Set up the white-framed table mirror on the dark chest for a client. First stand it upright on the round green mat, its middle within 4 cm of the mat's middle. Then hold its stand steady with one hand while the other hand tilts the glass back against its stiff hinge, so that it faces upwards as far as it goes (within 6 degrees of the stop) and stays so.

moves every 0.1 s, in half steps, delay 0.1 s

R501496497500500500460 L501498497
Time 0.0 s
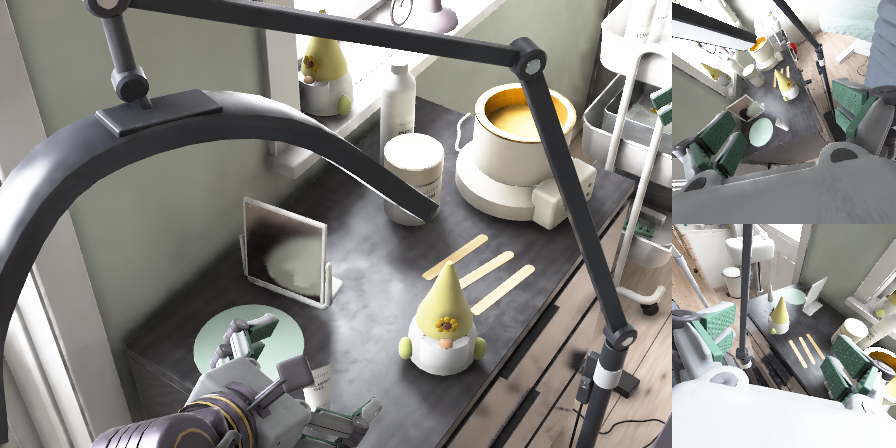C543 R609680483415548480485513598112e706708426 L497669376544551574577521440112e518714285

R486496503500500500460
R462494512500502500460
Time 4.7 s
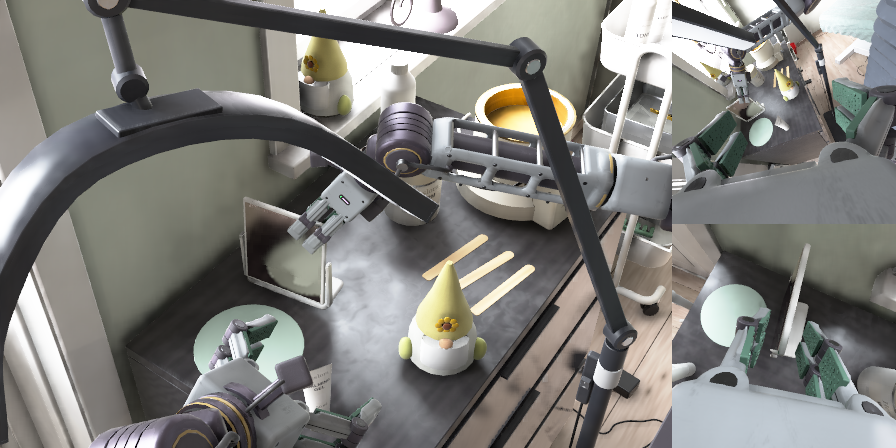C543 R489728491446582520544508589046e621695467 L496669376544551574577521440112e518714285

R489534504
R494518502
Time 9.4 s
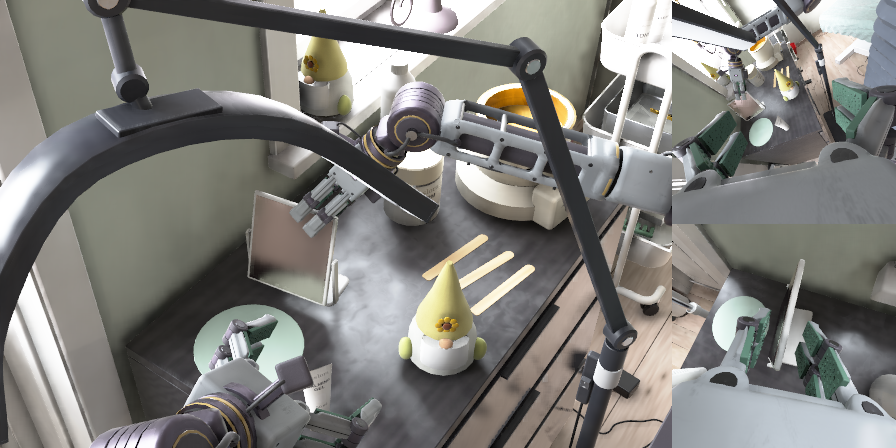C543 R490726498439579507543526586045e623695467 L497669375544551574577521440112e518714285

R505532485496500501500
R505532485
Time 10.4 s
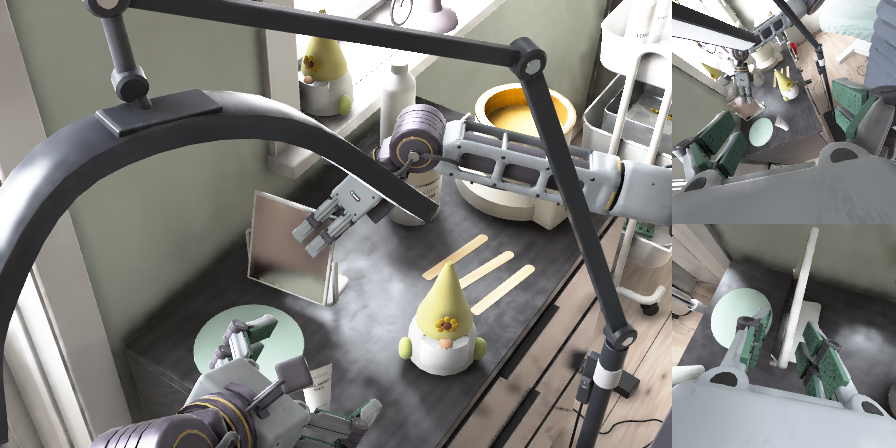C543 R491734495438579504542529586045e624698466 L497669376544551574577521440112e518714285

hold
hold
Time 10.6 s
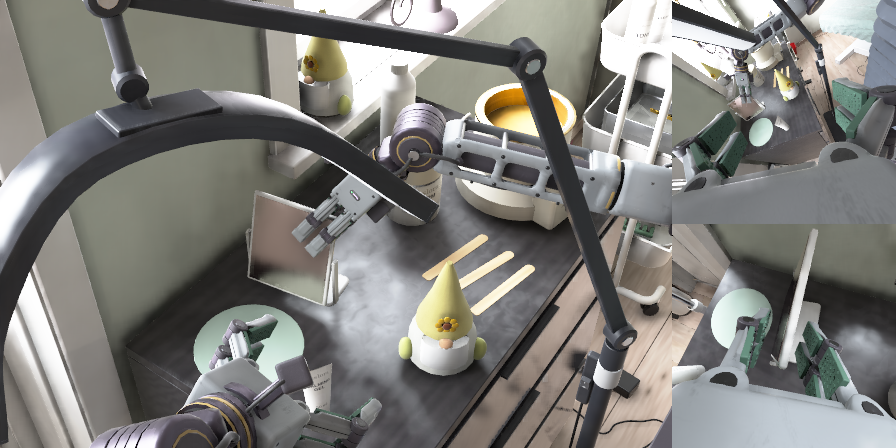C543 R491734495438579504542529586045e624698466 L497669376544551574577521440112e518714285

R502496499500500500460
R502496499500500500460
R502496499500500500460
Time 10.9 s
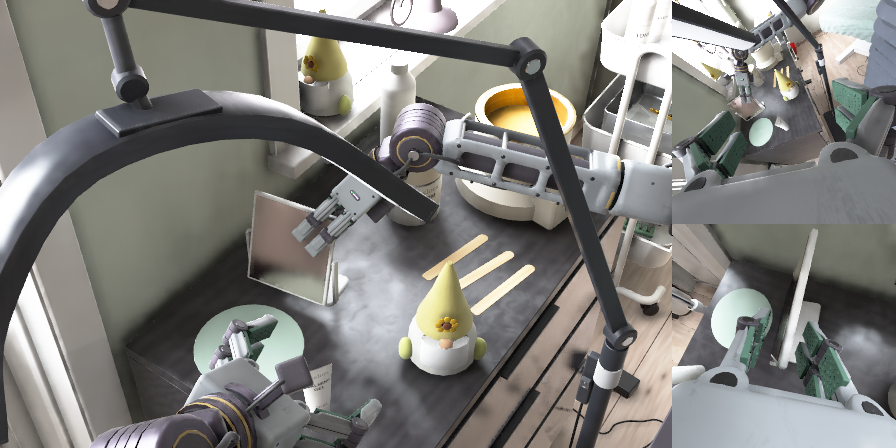C543 R491734495438579504542529586044e624698466 L497669375544551574577521440112e518714285

R501498497500500500470
hold
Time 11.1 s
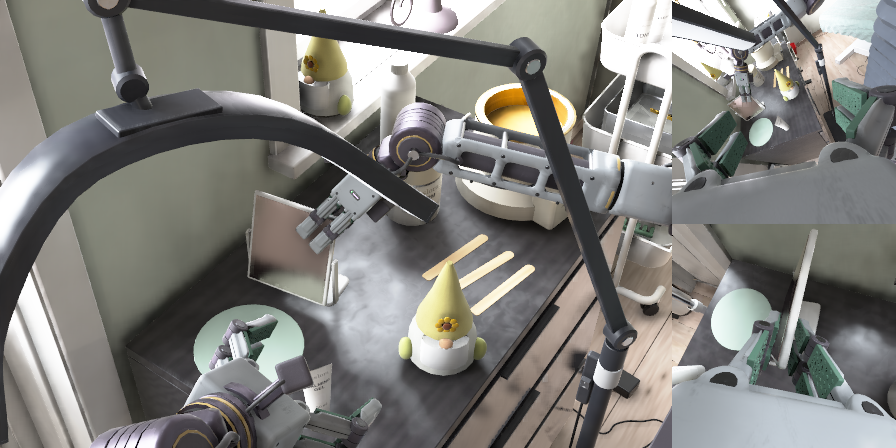C543 R491734495438579504542529586011e624698466 L497669376544551574577521440112e518714285

hold
hold
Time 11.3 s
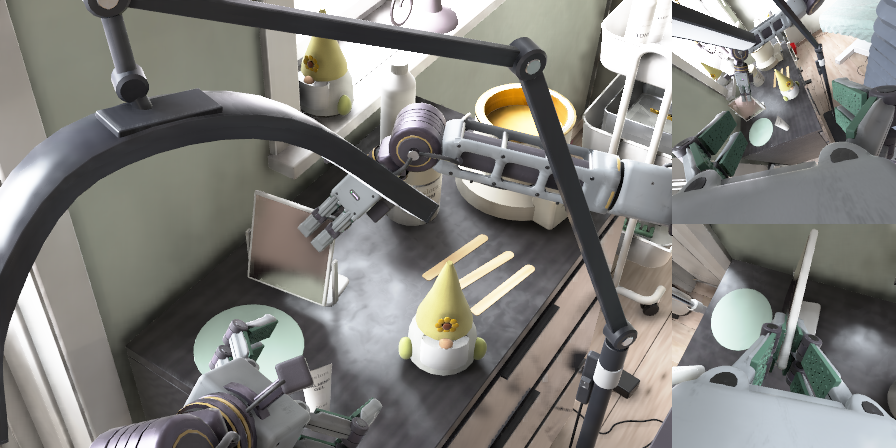C543 R491734495438579504542529586008e624698466 L497669376544551574577521440112e518714285

hold
R509482514
R516468526502500499500
R513450525
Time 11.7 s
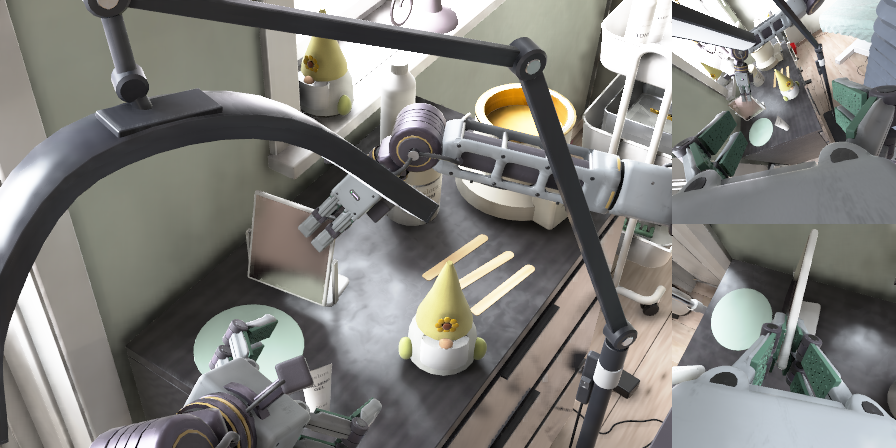C543 R491734495439579504542528586008e624698466 L496669375544551574577521440112e518714285

R508446510503500501500
R504460501
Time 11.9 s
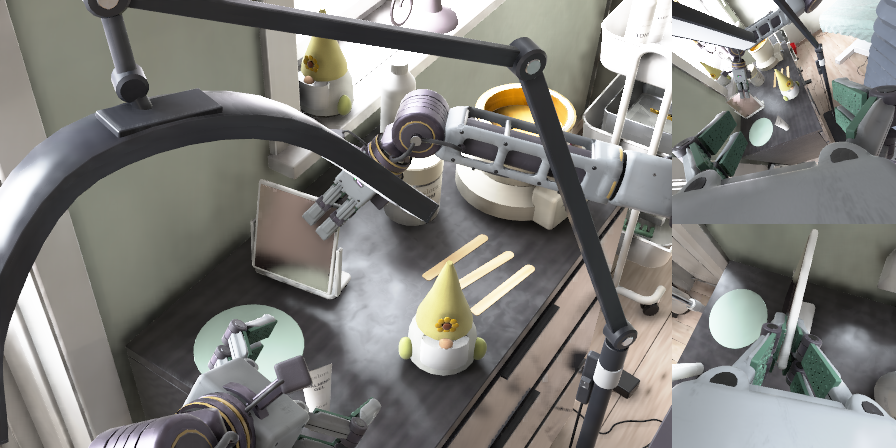C543 R493730498440580504543528586008e625696468 L496669376544551574577521440112e518714285

R503480497
hold
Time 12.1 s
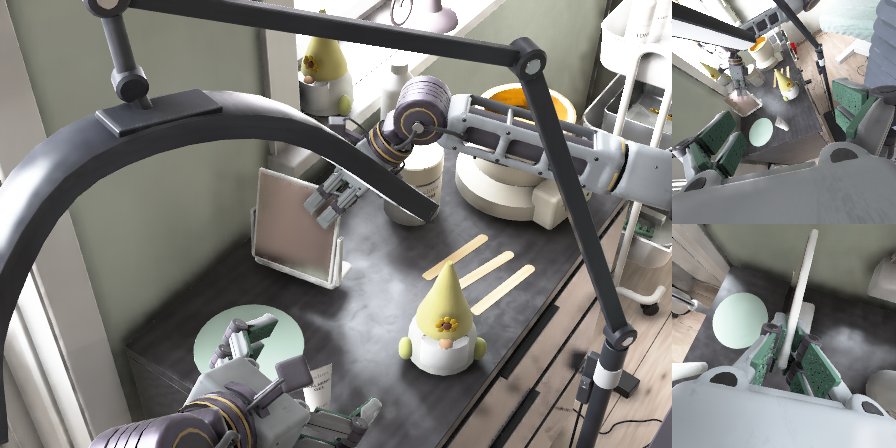C543 R493725499440580505543527586008e625695469 L497669376544551574577521440112e518714285

hold
R494484489501492502500 L497512516497494499460e497494486
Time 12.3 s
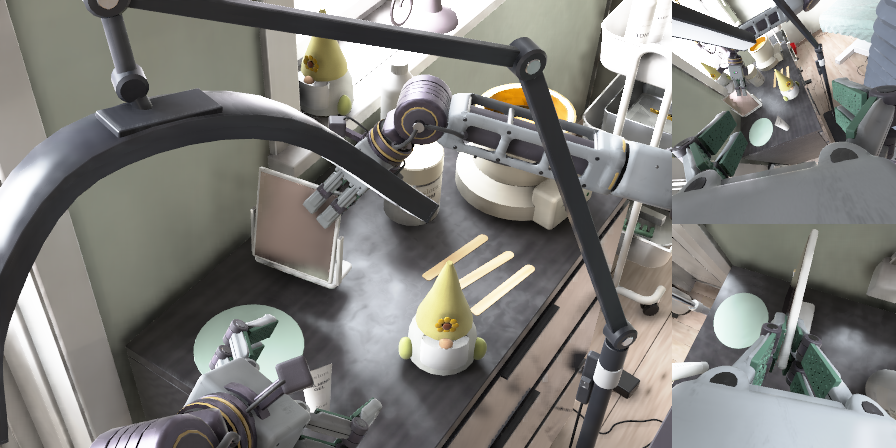C543 R493725499440579505543527586008e625695469 L497669375544551574577521440112e518714285

R487474477501482504500 L494528536495486498460e495490474
R481466464501476504500 L489548557492478496460
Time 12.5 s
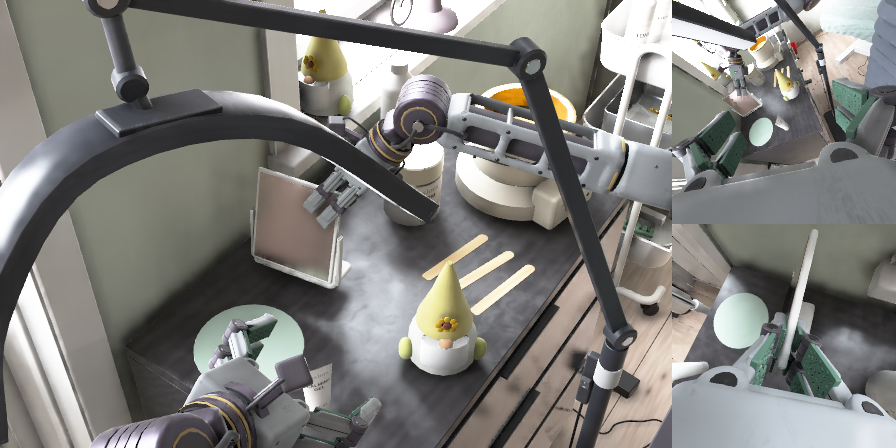C543 R492725498440580504541527587008e624694469 L496670377543551574578521441110e518714284

R482468462501474504500 L485560569490472497460
R479468461501472504500 L484564578490470495460
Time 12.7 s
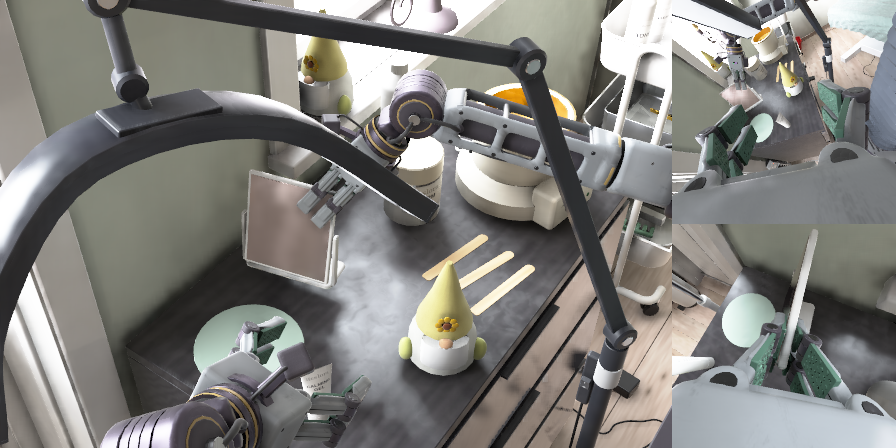C543 R490722495439579499533527590008e622693469 L495675383538553576582518446078e518713282

R481472464501472504500 L484564580488470496460
R480476463501472502500 L484564580488470496460
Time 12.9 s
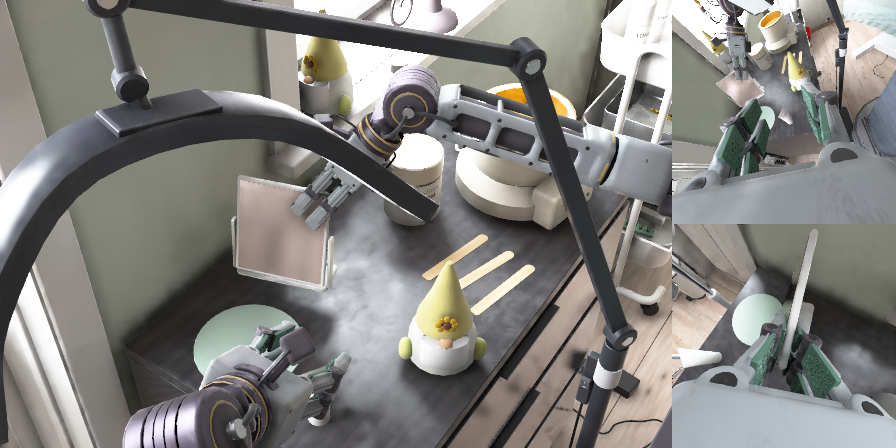C543 R488719491439579493524527593008e620692468 L493682391532556577588514454047e519715283

R482482462501472502500e458492485 L484566578489468498471e511512541
R481486460501472502500 L484566578490468497500e513514546
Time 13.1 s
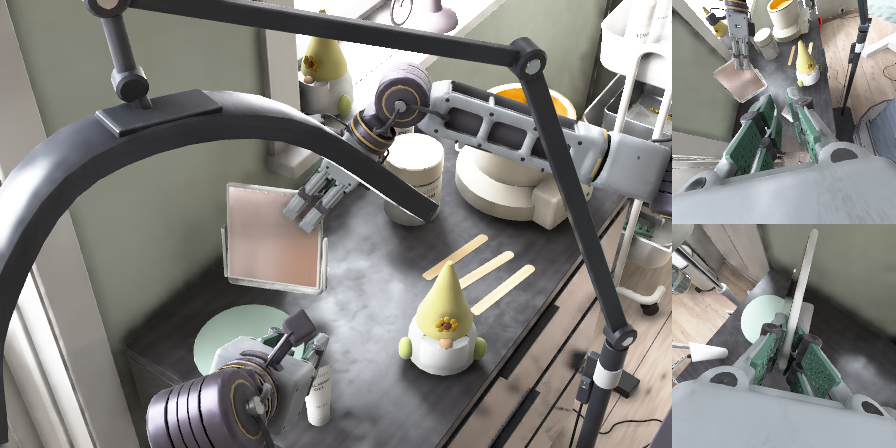C543 R486718487440579487514527595008e617691468 L491689400525559577592510463008e519715286

R481494460501474504500 L484564578490468495500e512512551
R479498461499474504500 L484564578488470496500e509508554
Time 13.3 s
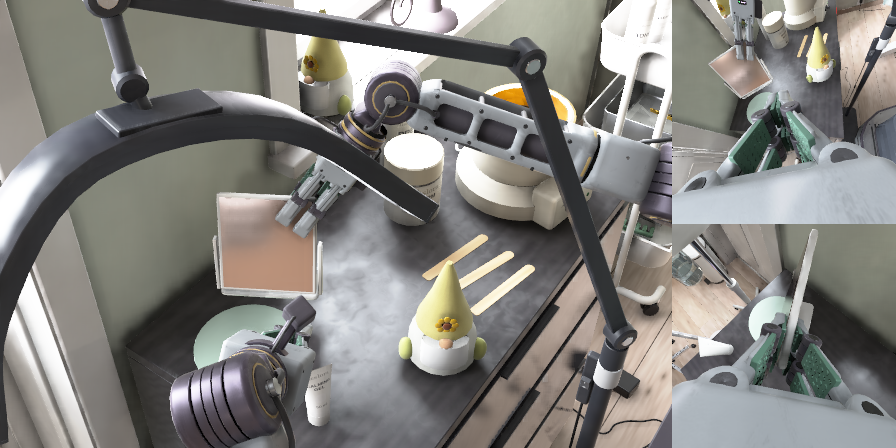C543 R483717483442579481504527596008e613690466 L489696408517562577596508473000e521717291

R480504463499474503500 L486564579489470498500
R483508466501476502500 L484564580489468498500
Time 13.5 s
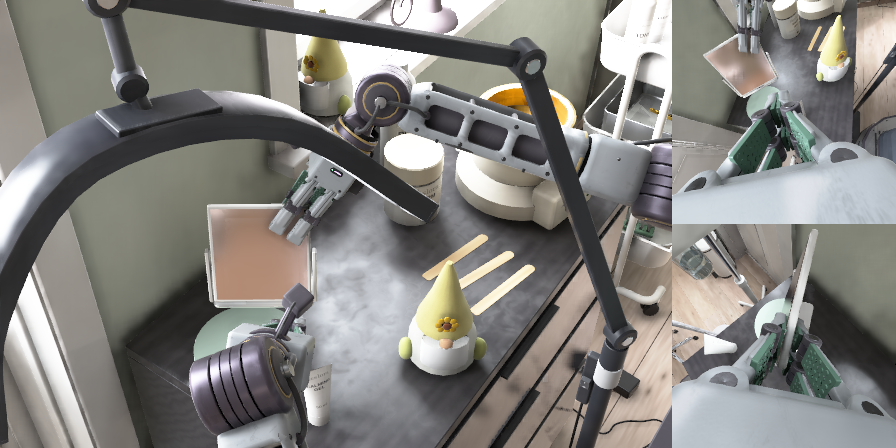C543 R481717479444579475495527596008e610690465 L487703416510565575598505482000e522718296

R488508472501480502500 L484564578490468497500
R496502484 L486562578490470497500
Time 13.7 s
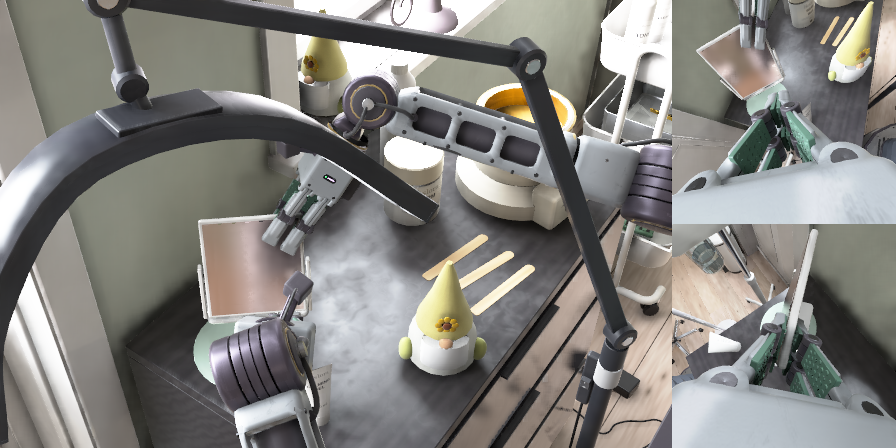C543 R479719476446579470486527595008e606689463 L486711425503568573600503493000e522718302

R502496493499496503500 L488562572490472495500e516496573
L490546559490476497500
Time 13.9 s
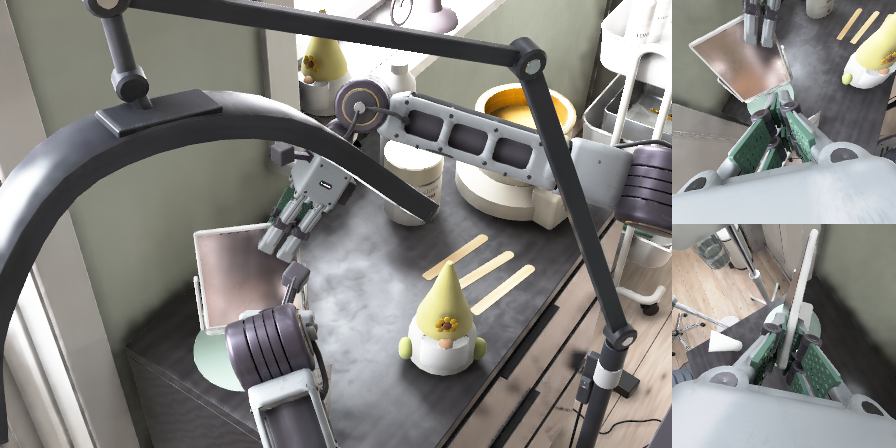C543 R478720474448579467481527595008e604688462 L484718433497571571600501503000e523718308

R504494499 L494534543494482500500
L497514522498490501500
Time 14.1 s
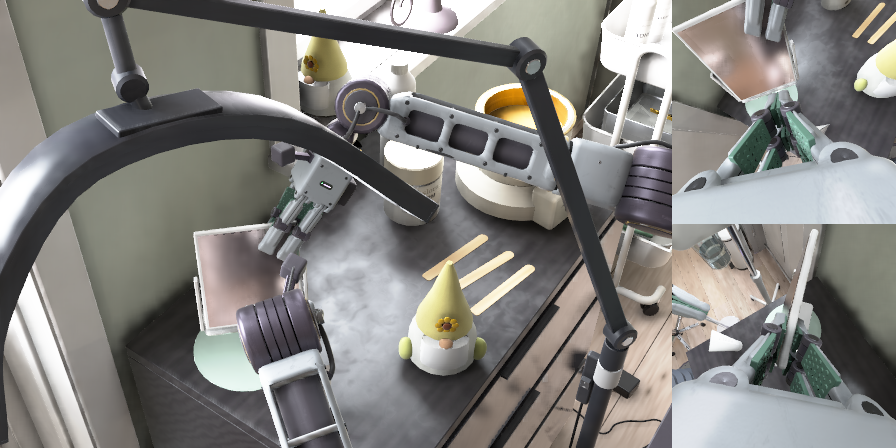C543 R478720474448579467481527594008e604689462 L482724440492574567599500512000e525717315

hold
hold
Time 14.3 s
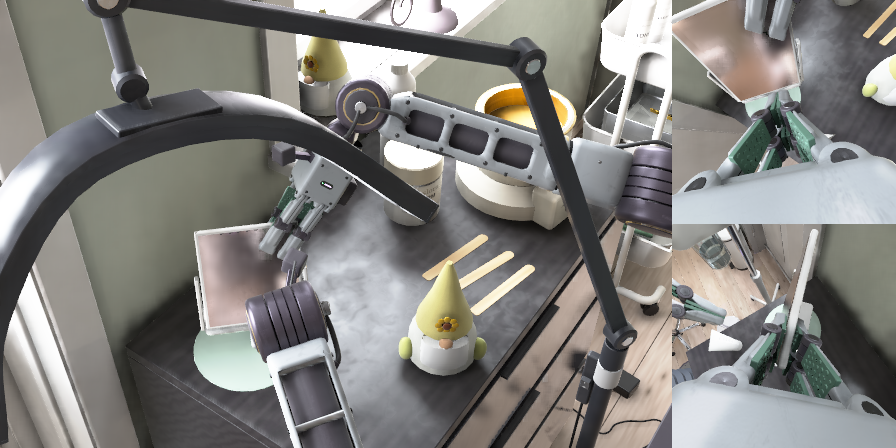C543 R478720474448579467481527594008e604689462 L482726443489575566599500516000e526717317

hold
hold
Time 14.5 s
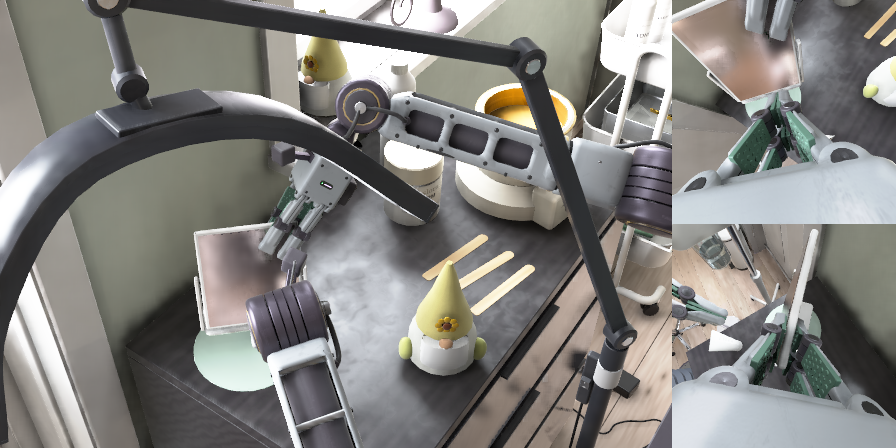C543 R478720474448579467481527594008e604688462 L482726443489574566599500516000e526717317

hold
L501494497
hold
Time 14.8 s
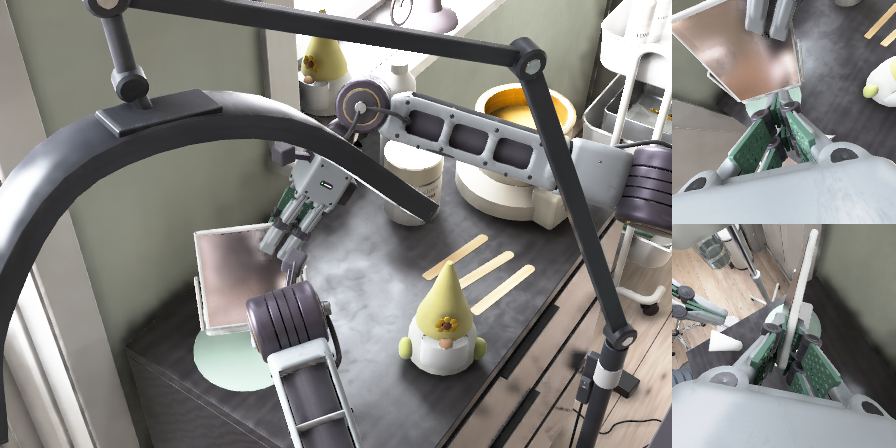C543 R478720474448579467481527594008e604688462 L482726443489574566599500516000e526717317

hold
hold
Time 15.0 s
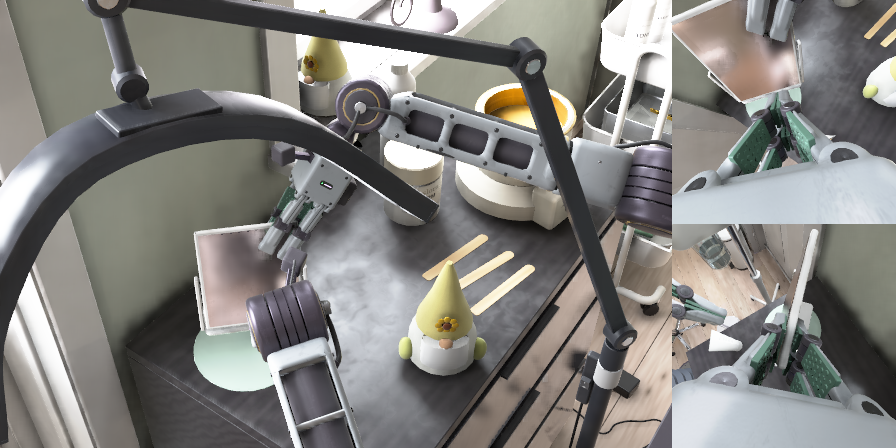C543 R478720474448579467481527594008e604688462 L482726443489574566599500516000e526717317

R503518497
R502540495500498500500
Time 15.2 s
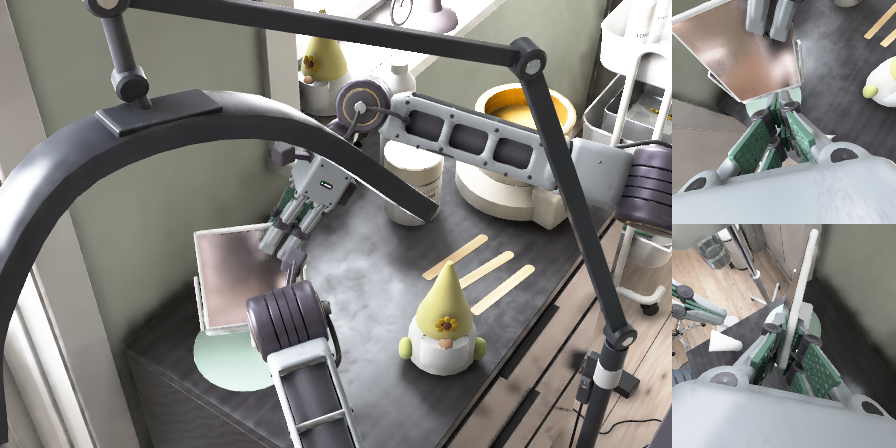C543 R478720474448579467481527594008e604688462 L482726443489574566599500516000e526717317

R504552492 L501496497
R504540492503500501500
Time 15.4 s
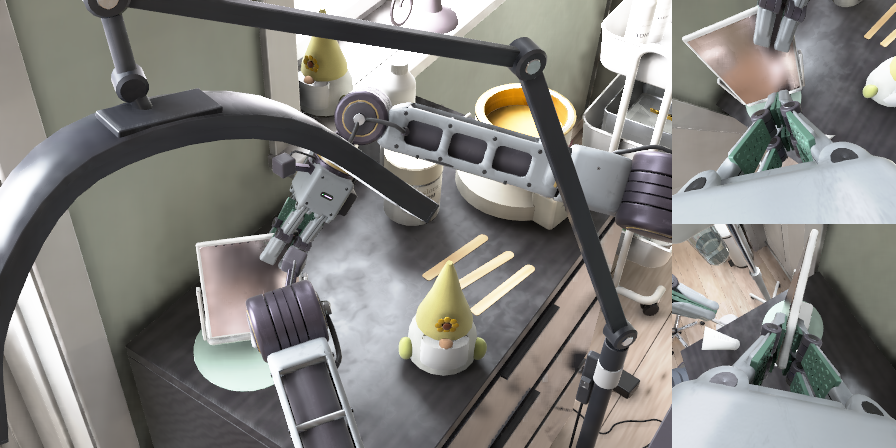C543 R478726474448579467480527594008e604690462 L482726443489574566599500516000e526717317

R504526488507502502500
R505508485512500504500
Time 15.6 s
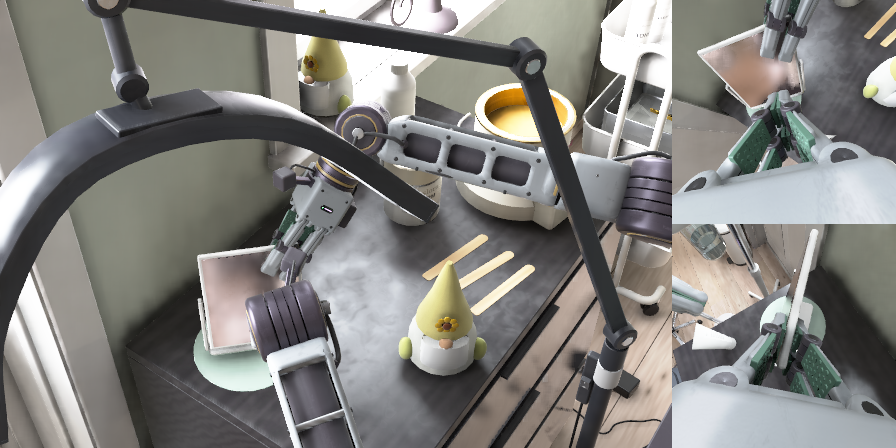C543 R478731473448579468480525595008e605691461 L482726443489574566599500516000e526717317

R506498481512500504500
R506498483512500504500
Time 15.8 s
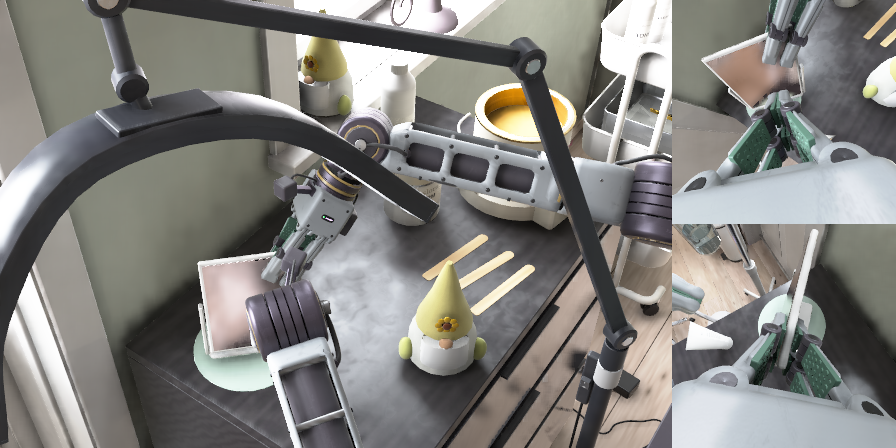C543 R478732471447580472480520596008e606693461 L482726443489574566599500516000e526717317

R506498483510500503500
R505500483510500503500
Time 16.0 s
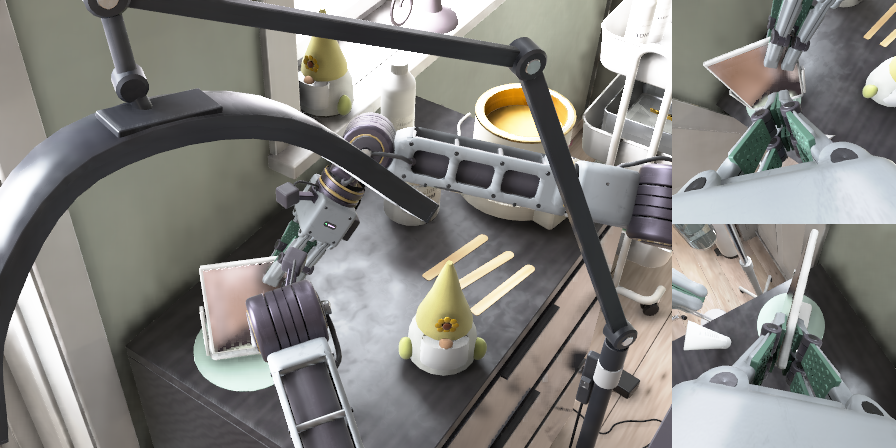C543 R479732470447581476480516597008e608694461 L482726443489574566599500516000e526717317

R505500483510498503500
R505500483511500502528
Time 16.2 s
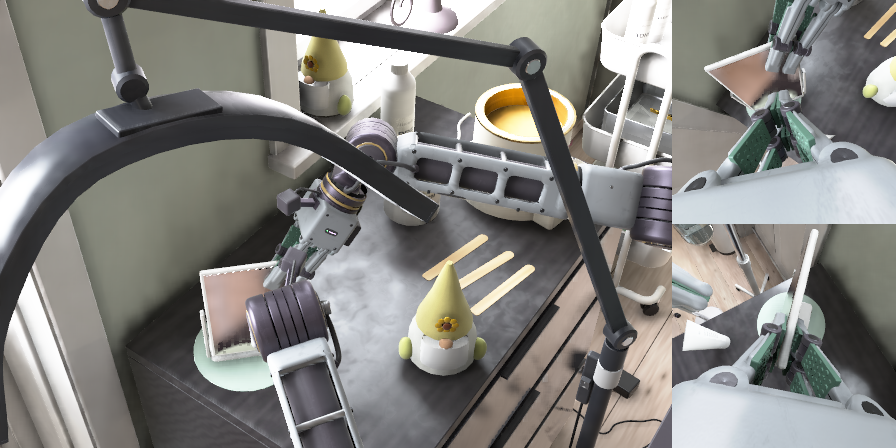C543 R479733468446582479480512597008e609695461 L482726443489574566599500516000e526717317

hold
hold
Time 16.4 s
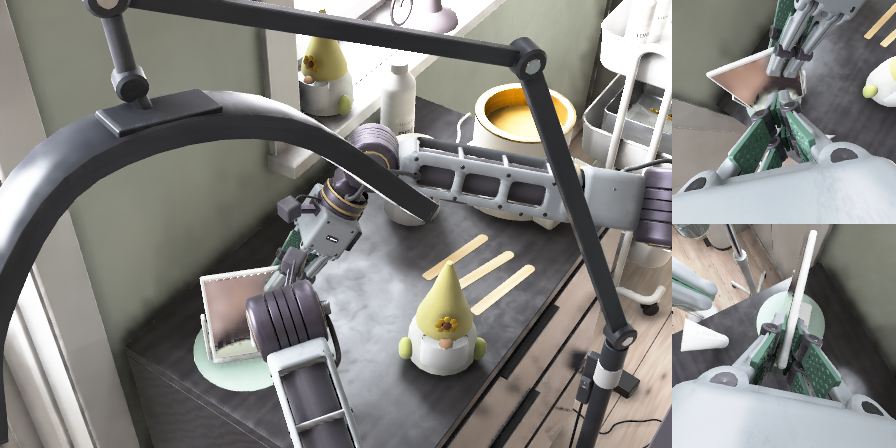C543 R479733467446582482480508598014e610695462 L482726443489574566599500516000e526717317

hold
hold
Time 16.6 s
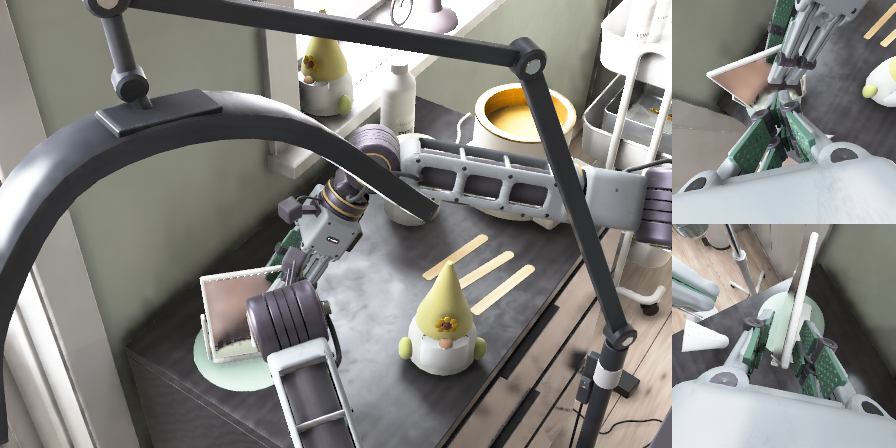C543 R479733467446582482480508598036e611695462 L482726443489574566599500516000e526717317

hold
hold
hold
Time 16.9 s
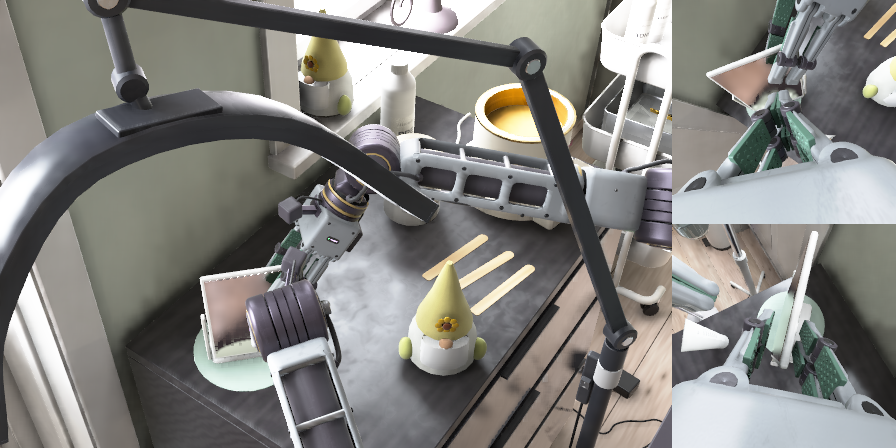C543 R479733467446582482480508598036e611695462 L482726443489574566599500516000e526717318

R515508499501500504500
R529522502503500508500
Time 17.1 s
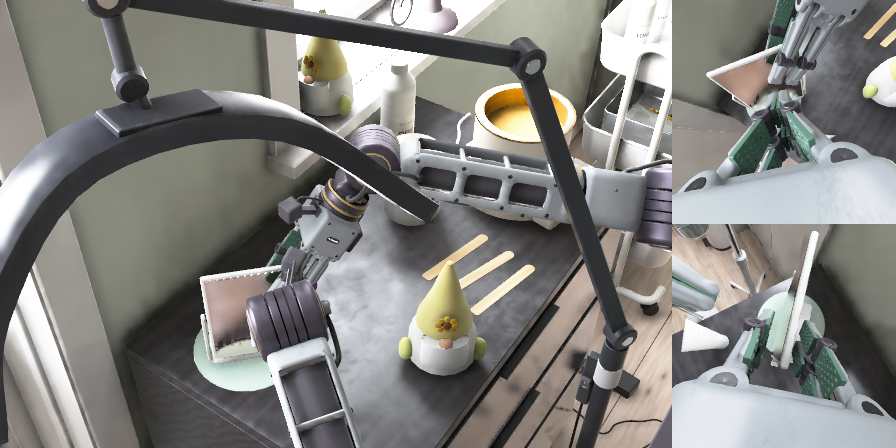C543 R479733467445582482480508598036e611695462 L482726443489574566599500516000e526717318

R543534506506500511500
R544534505506500511500
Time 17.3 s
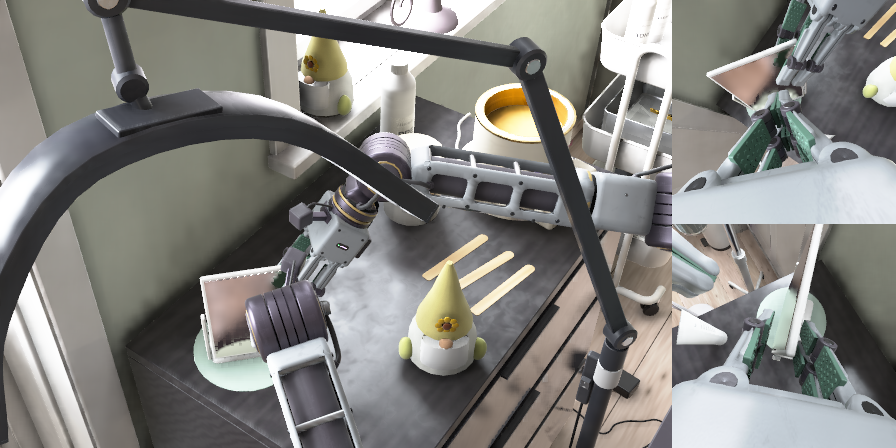C543 R483736467443580483480506598036e615697462 L482726443489574566599500516000e526717318

R544536505504500511500
R543534506504500511490
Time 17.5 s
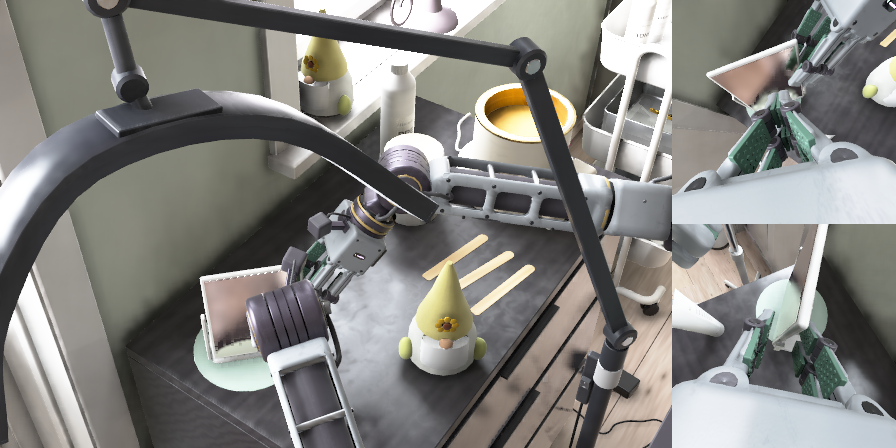C543 R488740468440578485480503598036e621700463 L482726443489574566599500516000e526717317

R538532505504500511500
R530522502503500509500
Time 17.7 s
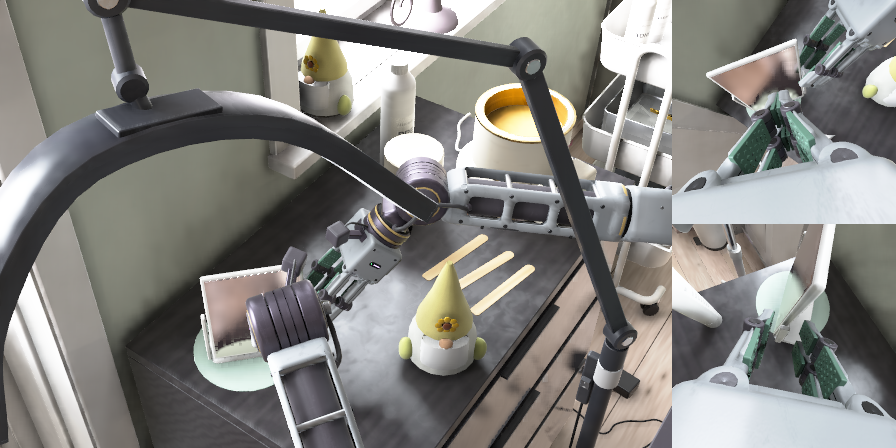C543 R492744469437576486479501598034e628703464 L482726443489574566599500516000e526717317

R519512499
hold
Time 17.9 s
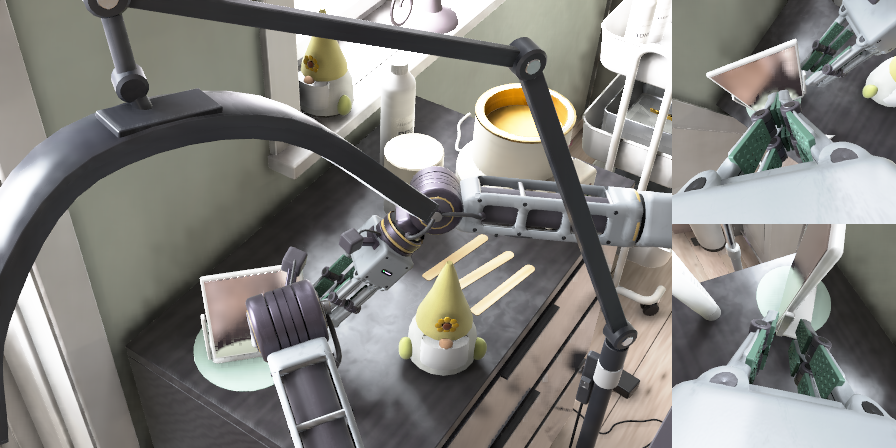C543 R495747469434574487479500598026e633704464 L482726443489574566599500516000e526717318

hold
R499496496500500500474
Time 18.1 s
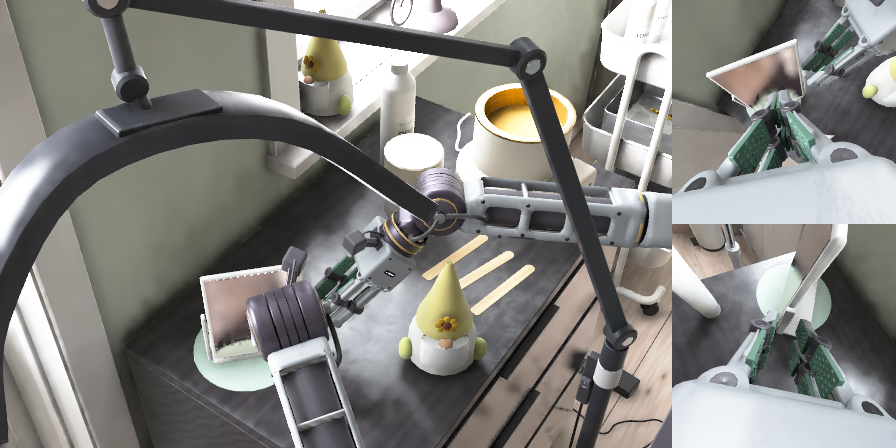C543 R495747469434574487479500598026e634705464 L482726443489574566599500516000e526717318

hold
hold
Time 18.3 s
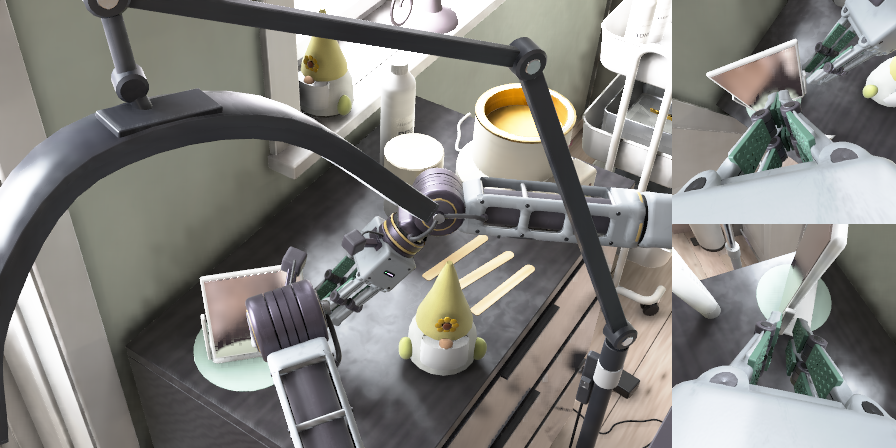C543 R495747469434574486479500598012e634705464 L482726443489574566599500516000e526717318

hold
hold
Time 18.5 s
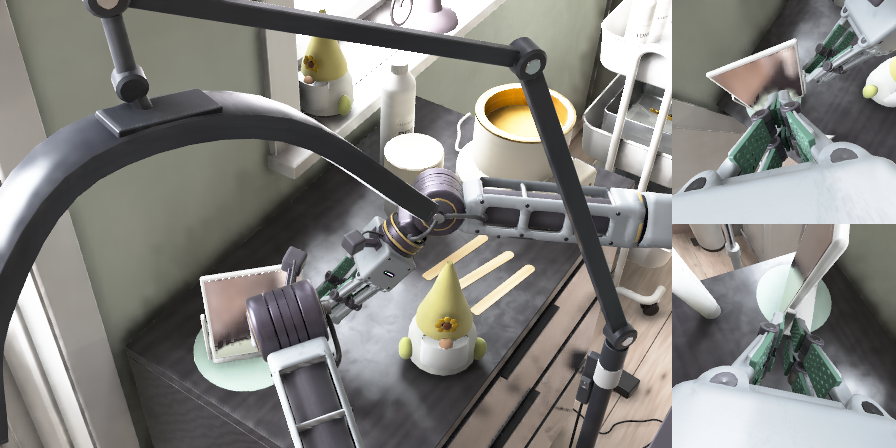C543 R495747469434574487480500598012e634705464 L482726443489574566599500516000e526717318

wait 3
R501498496
hold
hold
L500506517
L497516539500498500500
